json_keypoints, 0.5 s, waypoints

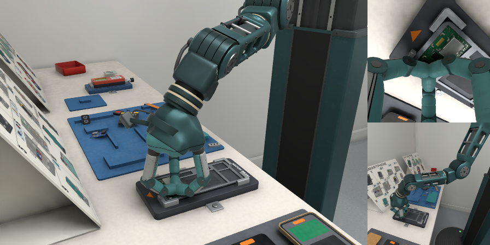R 497 110 21, 2 1 -100, -99 10 -1, 0, tips 0 -6 135, 6 3 135, -6 3 136. Base. Camera 807 496 369, -59 -70 -40, -76 65 0
{"arm": {"points": [494.7, 109.4, 141.0, 506.6, 109.3, 21.2, 486.7, 111.4, 20.9], "thumb": [0.0, -6.0, 135.2], "index": [6.0, 3.5, 135.3], "middle": [-5.6, 3.2, 135.5]}, "base": [0.0, 0.0, 0.000]}

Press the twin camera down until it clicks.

{"arm": {"points": [497.3, 109.1, 164.4, 516.4, 107.6, 44.4, 477.5, 111.6, 44.5], "thumb": [0.0, 11.6, 119.5], "index": [-17.2, -9.9, 110.9], "middle": [18.8, -10.9, 109.9]}}
